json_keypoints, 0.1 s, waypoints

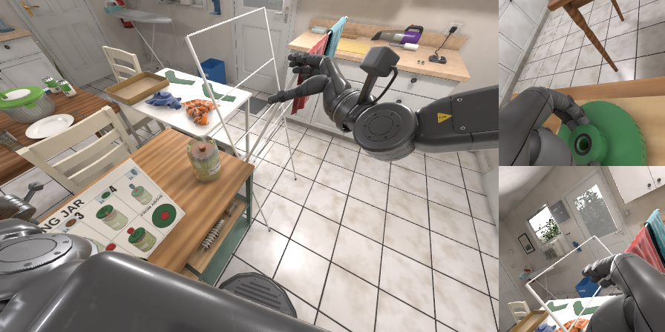R 450 68 531, 25 93 -27, 93 -15 33, 96, tips 15 -12 123, 21 106 124, 4 106 125, -13 107 122, -28 104 102. L 52 823 46, 0 0 -100, 38 -92 0, 41, tips 15 -20 124, 24 -75 125, 6 -77 125, -10 -40 58, -21 -40 52. Base. Camera 63 26 703, 61 19 -77, 29 -96 0
{"right": {"points": [420.5, -44.0, 563.7, 396.2, 76.4, 512.0, 504.3, 58.7, 550.1], "thumb": [14.9, -12.0, 123.1], "index": [21.1, 105.6, 124.2], "middle": [3.9, 106.3, 125.3], "ring": [-12.6, 106.7, 121.6], "little": [-28.2, 104.4, 102.2]}, "left": {"points": [51.4, 823.7, 165.8, 63.3, 795.3, 45.9, 40.0, 851.5, 45.7], "thumb": [15.1, -19.9, 124.1], "index": [23.7, -74.9, 125.0], "middle": [6.3, -76.5, 124.8], "ring": [-9.7, -40.3, 57.9], "little": [-21.4, -40.2, 52.3]}, "base": [0.0, 0.0, 0.000]}

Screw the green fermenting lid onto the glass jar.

{"right": {"points": [421.2, -44.1, 563.4, 396.9, 76.3, 511.8, 505.0, 58.6, 549.9]}, "left": {"points": [50.8, 822.7, 175.4, 60.3, 802.2, 55.3, 42.6, 844.7, 55.5], "thumb": [17.2, -49.4, 115.1], "index": [21.8, -58.4, 121.2], "middle": [6.0, -59.9, 119.9], "ring": [-9.9, -40.2, 58.0], "little": [-20.8, -39.8, 52.8]}, "base": [-0.1, 0.4, -0.001]}
